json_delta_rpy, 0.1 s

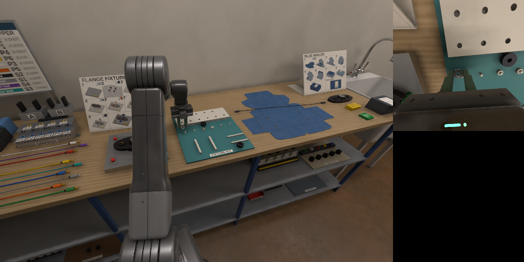R 612 -305 49, 0 0 -100, -18 -98 0, 24. Camera -91 -40 627, 69 -34 -63, -45 -89 0

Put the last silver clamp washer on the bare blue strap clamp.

{"arm": {"position": {"x": -4.5, "y": 16.3, "z": 18.5}, "grip": 0.11}}
